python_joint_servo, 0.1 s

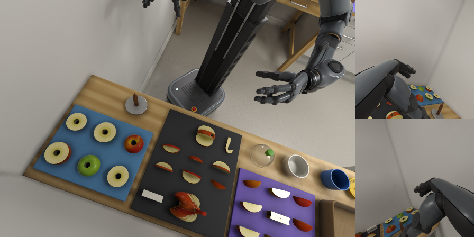R joints -35 32 -30 136 -77 -12 141, 399 -64 250, 56 74 -37, 81 -40 44, 96, tips 17 -13 122, 29 106 123, 6 107 125, -18 107 121. L joints -52 26 27 125 -51 37 151, 359 360 267, 56 -74 -38, -83 -47 -31, 96, tips 17 13 122, 29 -106 123, 6 -107 125, -13 -40 71. Torso joints 757. Base. Camera 784 391 660, -34 -21 -92, -77 62 15
right.servo_j([-0.615, 0.552, -0.521, 2.367, -1.352, -0.206, 2.462])
right.gripper.move(0.096)
right.move_thumb(0.017, -0.013, 0.122)
right.move_index(0.029, 0.106, 0.123)
right.move_middle(0.006, 0.107, 0.125)
right.move_ring(-0.018, 0.107, 0.121)
left.servo_j([-0.904, 0.448, 0.477, 2.181, -0.887, 0.650, 2.638])
left.gripper.move(0.096)
left.move_thumb(0.017, 0.013, 0.122)
left.move_index(0.029, -0.106, 0.123)
left.move_middle(0.006, -0.107, 0.125)
left.move_ring(-0.013, -0.040, 0.071)
torso.move(0.757)
base.move(0.000, 0.000, 0.000)

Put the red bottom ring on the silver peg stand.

right.servo_j([-0.614, 0.553, -0.522, 2.367, -1.350, -0.207, 2.461])
left.move_ring(-0.013, -0.041, 0.067)
